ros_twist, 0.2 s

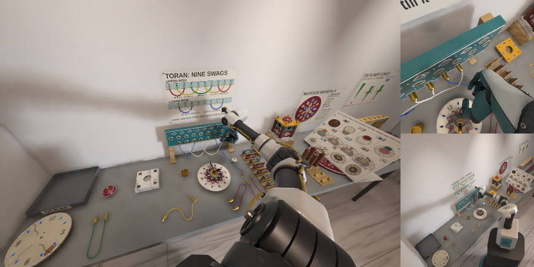R 415 -628 188, 27 52 -81, 2 -85 -53, 13, tips 17 28 106, 17 67 108, 7 44 74, -10 40 66, -21 39 60. Base. Head -45 35. Camera 56 -69 717, 58 -58 -58, -71 -71 0

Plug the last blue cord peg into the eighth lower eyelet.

twist: {linear: {x: -0.028, y: 0.065, z: 0.006}, angular: {x: 0.11, y: 0.00, z: 0.92}}
gripper: {position: 0.013}
thumb: {thumb_x: 0.000, thumb_y: 0.000, thumb_z: 0.000}
index: {index_x: 0.000, index_y: 0.000, index_z: 0.000}
middle: {middle_x: 0.000, middle_y: 0.000, middle_z: 0.000}
ring: {ring_x: 0.000, ring_y: 0.000, ring_z: 0.000}
little: {little_x: 0.000, little_y: 0.000, little_z: 0.000}
cmd_vel: {linear: {x: 0.000, y: 0.000}, angular: {z: 0.00}}
head: {pan: 0.00, tilt: 0.00}
